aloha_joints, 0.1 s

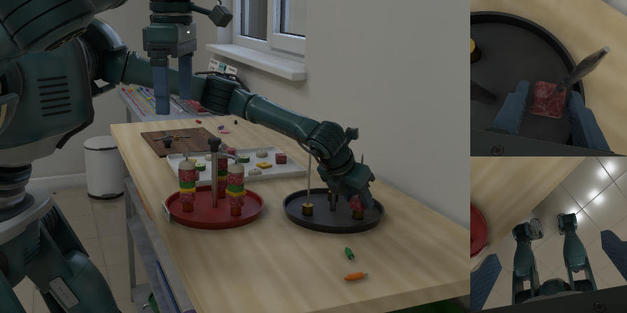R joints 116 29 -85 110 -62 98 -95, 346 -69 333, 0 0 -100, 0 -100 0, 110. L joints 72 20 -83 54 -143 81 94, 666 264 53, 38 49 -79, 80 -61 0, 42. Torso joints 386. Base. Camera 603 -874 499, -18 94 -30, 98 19 0
[1.250, 0.344, -1.443, 0.950, -2.502, 1.417, 1.637, 0.38, 2.033, 0.505, -1.475, 1.925, -1.075, 1.717, -1.664, 1.00, 0.386, 0.000, 0.000, 0.000]

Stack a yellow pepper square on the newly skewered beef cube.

[1.261, 0.350, -1.440, 0.969, -2.497, 1.436, 1.636, 0.38, 2.033, 0.506, -1.475, 1.925, -1.075, 1.717, -1.664, 1.00, 0.386, 0.000, 0.000, 0.000]
